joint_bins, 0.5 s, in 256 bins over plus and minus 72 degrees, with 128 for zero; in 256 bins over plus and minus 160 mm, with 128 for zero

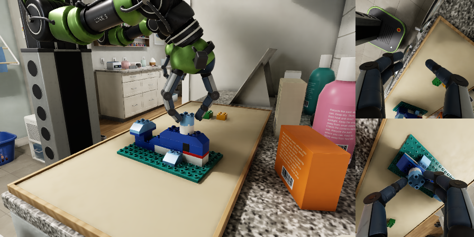R joints 4 15 85 25 -74 135, 606 -215 124, -4 -4 -100, -76 -64 6, 31, tips 0 -24 144, 12 25 146, -12 25 146. L joints -10 -29 131 -23 -70 -144, 339 219 144, 0 0 -100, 91 42 0, 43, tips 0 30 145, 12 -29 146, -12 -30 147. Torso joints 834. Base. Camera 788 -609 251, -45 84 -30, 88 47 0

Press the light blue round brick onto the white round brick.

137 130 135 132 119 125 87 128 125 129 128 129 128 128 130 128 128 128 128 128 128 128 88 128 128 128 128 128 128 128 128 128 128 128 128 128
